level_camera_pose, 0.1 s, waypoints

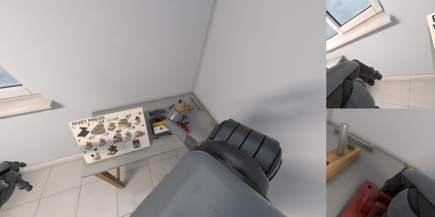R 161 728 538, -6 98 20, 96 0 30, 22, tips 16 29 123, 25 67 125, 6 67 125, -13 40 59. L -545 491 96, 1 100 1, 82 0 -58, 96, tips 17 13 122, 29 -106 123, 6 -107 125, -18 -107 121. Base. Head -44 47. Camera 1548, 0 73 69, 100 0 0
R540682385494598520596500530022t500500500i500500500m500500500r500500500 L364623274501600501582500442096t500500500i500500500m500500500r500500500 B500500500 E500500

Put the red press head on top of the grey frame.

R540681385493598520595501530007t504532487i499483495m500482493r500500499
